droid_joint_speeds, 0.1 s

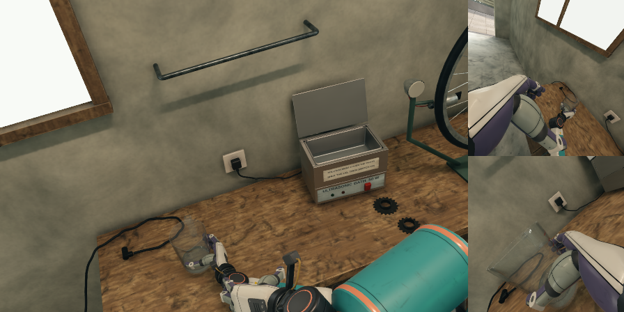R joints 34 8 -21 73 -53 -54 153, 741 -238 86, 98 7 -20, 7 -100 0, 93, tips 14 -9 121, 21 109 115, 3 108 122, -13 107 119, -28 101 99. L joints 103 30 -48 141 71 -111 153, 369 -1 450, 38 -74 -56, -84 -53 13, 93, tips 15 10 122, 21 -103 119, 4 -105 123, -13 -106 119, -28 -101 98. Torso joints 413. Camera 42 441 1220, 45 -63 -63, -88 -46 -16

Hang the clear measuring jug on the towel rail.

[0.03, 0.00, 0.04, 0.08, 0.08, -0.03, -0.14, 0.05, 0.000, 0.000, 0.000, 0.000, 0.000, 0.000, 0.000, 0.000, 0.000, 0.000, 0.000, 0.000, 0.000, 0.000, 0.000, 0.00, 0.00, -0.01, -0.01, 0.00, 0.00, 0.00, 0.00, 0.000, 0.000, 0.000, 0.000, 0.000, 0.000, 0.000, 0.000, 0.000, 0.000, 0.000, 0.000, 0.000, 0.000, 0.000, 0.000]
